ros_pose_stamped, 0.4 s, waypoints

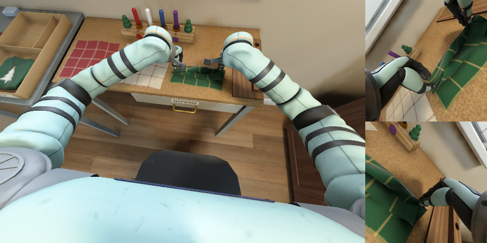R 580 -92 799, 0 0 -100, 100 -7 0, 0, tips 12 35 106, 17 44 106, 2 42 106. L 560 92 811, 1 0 -100, -97 23 -1, 18, tips 13 -24 104, 18 -54 105, 4 -55 105. Base. Head 7 59. Camera 167 9 1259, 31 6 -95, 12 -99 -3
right_pose: {position: {x: 0.5799, y: -0.0920, z: 0.7993}, orientation: {x: 0.731, y: 0.683, z: 0.001, w: 0.002}}
right_gripper: {position: 0.0000}
right_thumb: {thumb_x: 0.0121, thumb_y: 0.0349, thumb_z: 0.1058}
right_index: {index_x: 0.0170, index_y: 0.0436, index_z: 0.1059}
right_middle: {middle_x: 0.0024, middle_y: 0.0415, middle_z: 0.1060}
left_pose: {position: {x: 0.5599, y: 0.0922, z: 0.8106}, orientation: {x: -0.621, y: 0.784, z: 0.000, w: 0.004}}
left_gripper: {position: 0.0179}
left_thumb: {thumb_x: 0.0125, thumb_y: -0.0242, thumb_z: 0.1043}
left_index: {index_x: 0.0176, index_y: -0.0545, index_z: 0.1054}
left_middle: {middle_x: 0.0036, middle_y: -0.0549, middle_z: 0.1049}
base: {forward: 0.0000, left: 0.0000, turn_left: 0.000}
head: {pan: 0.127, tilt: 1.033}

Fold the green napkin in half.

right_pose: {position: {x: 0.5799, y: -0.0921, z: 0.7993}, orientation: {x: 0.726, y: 0.688, z: 0.002, w: 0.002}}
right_gripper: {position: 0.0004}
right_thumb: {thumb_x: 0.0137, thumb_y: 0.0501, thumb_z: 0.1009}
right_index: {index_x: 0.0164, index_y: 0.0328, index_z: 0.1020}
right_middle: {middle_x: 0.0034, middle_y: 0.0369, middle_z: 0.1038}
left_pose: {position: {x: 0.5642, y: 0.0917, z: 0.8104}, orientation: {x: -0.621, y: 0.784, z: 0.000, w: 0.004}}
left_gripper: {position: 0.0182}
left_thumb: {thumb_x: 0.0124, thumb_y: -0.0240, thumb_z: 0.1043}
left_index: {index_x: 0.0177, index_y: -0.0549, index_z: 0.1052}
left_middle: {middle_x: 0.0034, middle_y: -0.0552, middle_z: 0.1056}
base: {forward: -0.0010, left: -0.0001, turn_left: 0.001}
